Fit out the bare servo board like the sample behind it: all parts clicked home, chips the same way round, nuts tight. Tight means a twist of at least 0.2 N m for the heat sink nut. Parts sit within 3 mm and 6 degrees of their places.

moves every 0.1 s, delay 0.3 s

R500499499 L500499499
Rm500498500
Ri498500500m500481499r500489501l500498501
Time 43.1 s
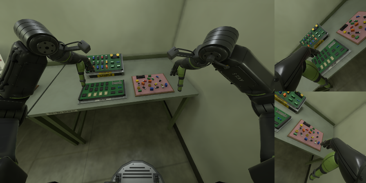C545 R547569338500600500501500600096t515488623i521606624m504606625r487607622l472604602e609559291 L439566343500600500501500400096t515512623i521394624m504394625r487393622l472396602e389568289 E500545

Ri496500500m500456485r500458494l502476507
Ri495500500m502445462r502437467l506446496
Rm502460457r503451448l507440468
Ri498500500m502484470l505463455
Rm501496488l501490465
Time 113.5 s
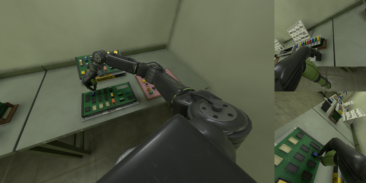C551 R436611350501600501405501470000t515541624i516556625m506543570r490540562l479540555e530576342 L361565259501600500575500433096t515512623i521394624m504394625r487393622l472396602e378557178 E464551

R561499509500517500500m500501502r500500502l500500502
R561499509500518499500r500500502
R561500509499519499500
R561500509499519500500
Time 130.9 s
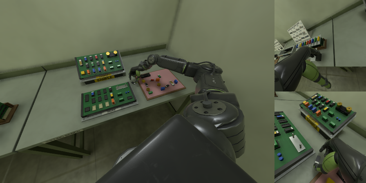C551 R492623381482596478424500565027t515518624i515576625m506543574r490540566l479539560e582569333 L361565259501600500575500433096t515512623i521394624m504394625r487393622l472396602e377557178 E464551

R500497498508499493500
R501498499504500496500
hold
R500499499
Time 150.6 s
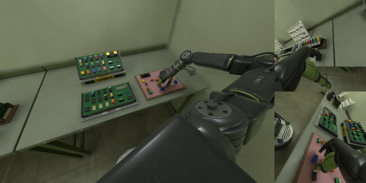C551 R547619362500600500402500482022t515521625i515573625m506543574r490540566l478539559e607547310 L360565259500600500575500433096t515512623i521394624m504394625r487393622l472396602e377557178 E464551

R501513500t500507499i500495500m500500499r500500499l501500499
R501511500t500506500i500496500m499500500r499500500l501500500
R500507499i500496500
R499503499t500503500i500495500m500500501r500500501
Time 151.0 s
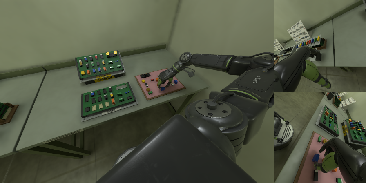C551 R547623362500600500402501482019t515523624i515572625m506543574r490540566l479539559e607548311 L360565259500600500575500433096t515512623i521394624m504394625r487393622l472396602e377557178 E464551

Rt500504500
Rt500502500i500495500
Rt500504499i500497499r500500499
Rt500508498i501493498m500500497r500500497l500500498
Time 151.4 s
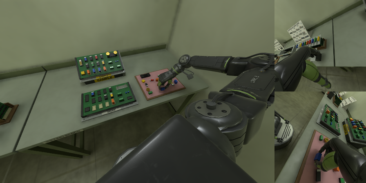C551 R547625362500600500402500482012t515527625i515567626m506543574r490540566l479539559e606548312 L360565259500600500575500433096t515512623i521394624m504394625r487393622l472396602e377557178 E464551

Rt501512497i502490497
Rm500500497r500500497l501500497
R500493500t501512497i501489497m500500497r500500497
R500482500m500500497r500500497l501501498
R492471497500503499500m500500497r500500497l500500498
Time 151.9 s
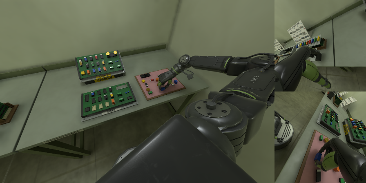C551 R547625362500600500402500482011t515529624i516566625m506543572r490540563l479539557e606548312 L360565259500600500575500433096t515512623i521394624m504394625r487393622l472396602e377557178 E464551

R479464492499509499500e506497491
R465468486499514500500m500500497r500500497l500500498
R452480482500518500500
R447492480500521500500m500500497r500501498l500501498
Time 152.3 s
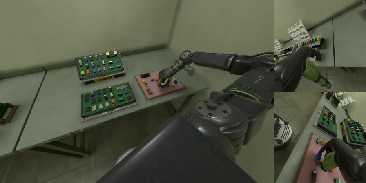C551 R543614360501600500401501489011t515529624i515566625m506543568r490540560l479539555e608546309 L360565259500600500575500433096t515512623i521394624m504394625r487393622l472396602e377557178 E464551

R449497481500522500500
R452499481500522500500m500501498r500501499l500501499
R454499482500522500500
R455499483499522500500m500501499r499501499l500501499
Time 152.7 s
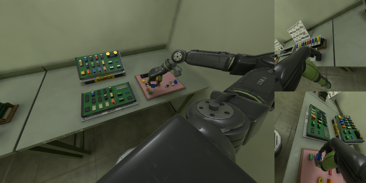C551 R521609353502600500402502518011t515529624i515566625m507543565r490541558l479540552e607547311 L360565259500600500575500433096t515512623i521394624m504394625r487393622l472396602e377557178 E464551

R453499483500523501500
R450499482501525500500
R447499481500526500500r500501499e439530544
R444499481500527501500
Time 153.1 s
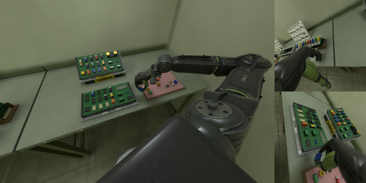C551 R498609344501600498415502553011t515529624i515566625m507545563r490542557l478542551e597556324 L360565259500600500575500433096t515512623i521394624m504394625r487393622l472396602e377557178 E464551

R443499480501526500500
R444500479501525500500
R445502480500523500500
R447508480500520500500e415516498
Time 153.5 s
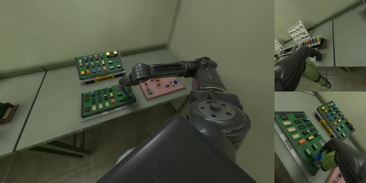C551 R473609335500600498442501581011t515529624i515566625m507545563r490542556l478542551e565569341 L361565259500600500575500433096t515512623i521394624m504394625r487393622l472396602e377557178 E464551

R460514483500515500500e439512493
R479519490500508500500
R494518496500503500500
hold
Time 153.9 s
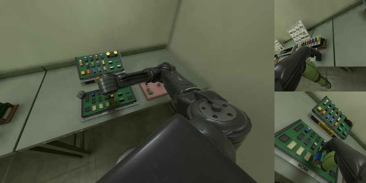C551 R454612328499600498464501593011t515529624i515566625m507545563r490542556l478542551e531577342 L361565259501600500575500433096t515512623i521394624m504394625r487393622l472396602e378557178 E464551

R501501500
hold
hold
hold
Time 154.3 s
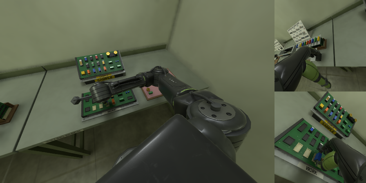C551 R452617327499600498467502594011t515529624i515566625m507545563r490542556l478542551e528580340 L361565259501600500575500433096t515512623i521394624m504394625r487393622l472396602e377557178 E464551

R502499500
R503499501
hold
R502499500
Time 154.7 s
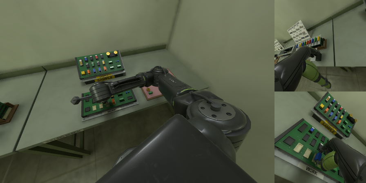C551 R452617328500600498466501594011t515529624i515566625m507545563r490542556l478542551e528580341 L361565259501600500575500433096t515512623i521394624m504394625r487393622l472396602e378557178 E464551

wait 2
R501500499
R501502499
R501503500
R502504500
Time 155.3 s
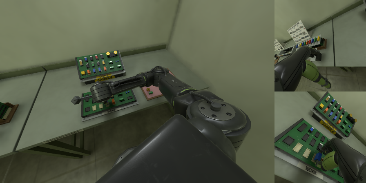C551 R452617328499600498466502594011t515529624i515566625m507545563r490542556l478542551e529580341 L361565259501600500575500433096t515512623i521394624m504394625r487393622l472396602e378557178 E464551

R502505500
R501505499
R501505499
R501506500
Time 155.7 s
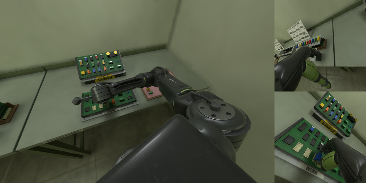C551 R452619328500600498466501594011t515529624i515566625m507545563r490542556l478542551e529581340 L361565259501600500575500433096t515512623i521394624m504394625r487393622l472396602e378557178 E464551

R502506500
hold
R502501500
R502496500
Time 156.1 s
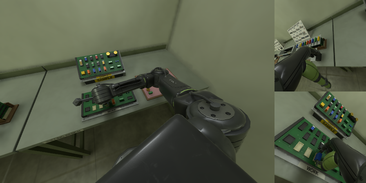C551 R452620328499600499466501594011t515529624i515566625m507545563r490542556l478542551e529581340 L361565259501600500575500433096t515512623i521394624m504394625r487393622l472396602e377557178 E464551

R502496500
hold
hold
hold
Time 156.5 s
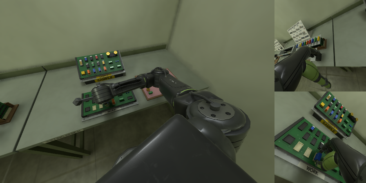C551 R452620328500600498466502594012t516529624i515566625m507545563r490542556l478542551e529581340 L361565259501600500575500433096t515512623i521394624m504394625r487393622l472396602e378557178 E464551

R501498499t499509498i501492498
R501499500t500503499i501497499
R501498500t500499500i500501500
R502496500t500497500i500503500
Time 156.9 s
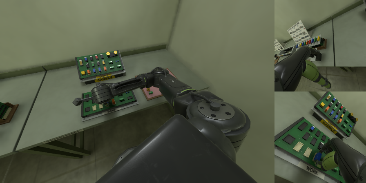C551 R452620327500600498466501594012t515529624i515566625m507545563r490542556l478542551e529581340 L361565259501600500575500433096t515512623i521394624m504394625r487393622l472396602e378557178 E464551

R503487501t500496500i500504500
R508478505t500499500i500501500
R525480518t500492500i500506500m500499504r500498502l500499501e528485509
R542486531500499500500t500493500m500499507r500498506l500499503e552483509
R552493537500498500500m500499507l500499503e568484504
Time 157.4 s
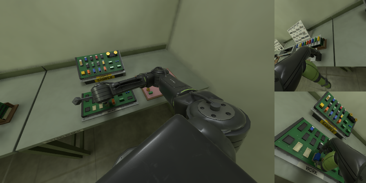C551 R453616328499600498466501594017t516525625i515570625m507545563r490542556l478542551e530579341 L361565259501600500575500433096t515512623i521394624m504394625r487393622l472396602e378557178 E464551

R554497539m500500506l501499505
R554499539500498500500m500500504r500500502
R553499539r500500502l500500503
R553499539500498500500r500500502l500500502
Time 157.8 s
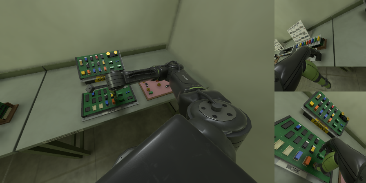C551 R471611341500600498465501594026t515518625i515575625m507543570r490540561l478540554e557572342 L361565259501600500575500433096t515512623i521394624m504394625r487393622l472396602e377557178 E464551

R554499539500498500500m500500501r500500502
R554499539500498500500r500500502
R553499540r500500502l501500501
R553499539501499500500
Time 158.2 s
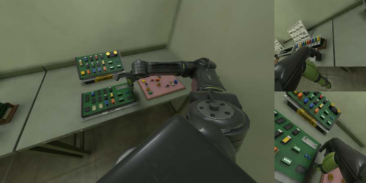C551 R494611359500600498462502592026t515518625i515575625m507543574r490540564l478540558e584563333 L361565259501600500575500433096t515512623i521394624m504394625r487393622l472396602e377557178 E464551

R553499539501498500500l500499501
R553499539500498500500
R553500539500498500500
R551504538
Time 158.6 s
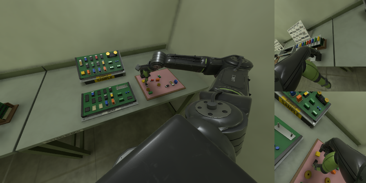C551 R521611379500600499459501591026t515518625i515575625m507543574r490540566l479539559e599554322 L360565259501600500575500433096t515512623i521394624m504394625r487393622l472396602e377557178 E464551

R546509535501499500500
R532516523
R516519511
R505513503
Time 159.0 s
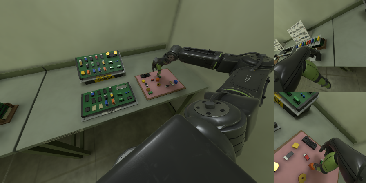C551 R540612394500600498457501590026t515518625i515575625m507543574r490540566l478539560e602551317 L360565259501600500575500433096t515512623i521394624m504394625r487393622l472396602e377557178 E464551

hold
hold
hold
hold
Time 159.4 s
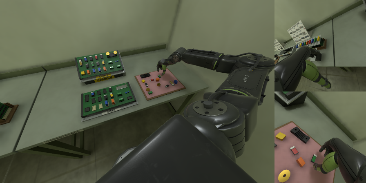C551 R547619398500600499457501590026t515518625i515575625m507543574r490540566l478539560e602552318 L360565259500600500575500433096t515512623i521394624m504394625r487393622l472396602e377557178 E464551

hold
R499499499
hold
hold
R499498499
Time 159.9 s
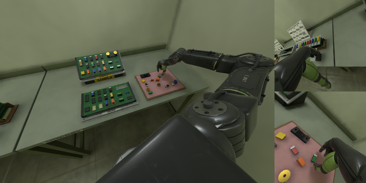C551 R547619398500600499457501590026t515518625i515575625m507543574r490540566l478539560e602552318 L360565259500600500575500433096t515512623i521394624m504394625r487393622l472396602e377557178 E464551

hold
hold
R500508499
R500516499t500501500
R500518499t500506499i500496499m500500499r500500499l501500499
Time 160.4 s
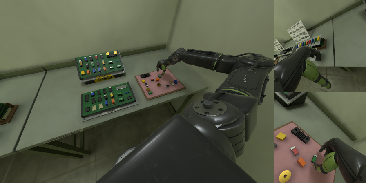C551 R547619398500600499457501590026t515518625i515575625m507543574r490540566l478539560e602552318 L360565259501600500575500433096t515512623i521394624m504394625r487393622l472396602e377557178 E464551

R500516499t500505500i500496500m499500500r500499500l501500500
R500510499t500505500r500500501
R501504499i500497501m500500501r500500501
Rt500504500i500497500
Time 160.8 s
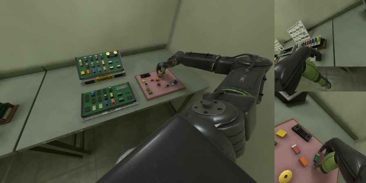C551 R547626398500600499457501590021t516522624i515572625m506543574r490540566l479539559e601554319 L360565259501600500575500433096t515512623i521394624m504394625r487393622l472396602e377557178 E464551

R501502499i500496500
Rt500504500i500495500
Rt500501500i500498500r500500499
R501501499t500506499i501494499m500500498r500500498l500501499
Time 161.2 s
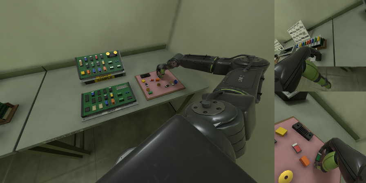C551 R547627398500600500457500590016t516525624i515571625m506543574r490540567l479539560e601554319 L361565259501600500575500433096t515512623i521394624m504394625r487393622l472396602e377557178 E464551

R501499499t500509498i501491498m500500497r500500497l500500497
R501495499m500500497r500500497
R500484499t501510498i501490498m500500497r500500497l501500497
R497473498m500500497r500500497
R485467490m500500497r500500497l501501498
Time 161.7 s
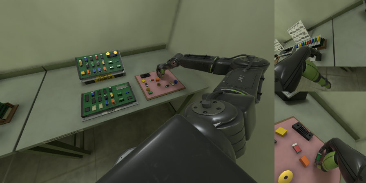C551 R547626398500600499457501590015t515527624i515569625m506543572r490540564l479539557e601554319 L360565259501600500575500433096t515512623i521394624m504394625r487393622l472396602e377557178 E464551

R469466481m500500497r500500497l500500498
R455476474500501500500
R446489469m500500497r500501497l500500498
R443497467500501500500
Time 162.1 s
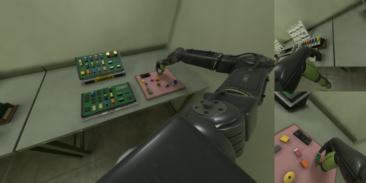C551 R537612393500600499457501590014t515527625i515569625m507543568r490540560l479540554e602552318 L360565259500600500575500433096t515512623i521394624m504394625r487393622l472396602e377557178 E464551

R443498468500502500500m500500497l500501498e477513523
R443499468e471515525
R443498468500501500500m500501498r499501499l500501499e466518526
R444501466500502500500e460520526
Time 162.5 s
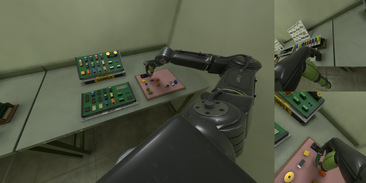C551 R512611379500600500459500591014t516527625i515569625m507543564r490541557l479540552e595557325 L361565259500600500575500433096t515512623i521394624m504394625r487393622l472396602e377557178 E464551

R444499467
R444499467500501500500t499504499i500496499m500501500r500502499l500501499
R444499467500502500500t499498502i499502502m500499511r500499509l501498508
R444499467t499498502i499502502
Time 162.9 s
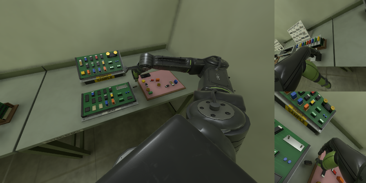C551 R490611367500600500461500592001t516536623i516560624m507544563r490541557l478541551e577565337 L361565259501600500575500433096t515512623i521394624m504394625r487393622l472396602e377557178 E464551

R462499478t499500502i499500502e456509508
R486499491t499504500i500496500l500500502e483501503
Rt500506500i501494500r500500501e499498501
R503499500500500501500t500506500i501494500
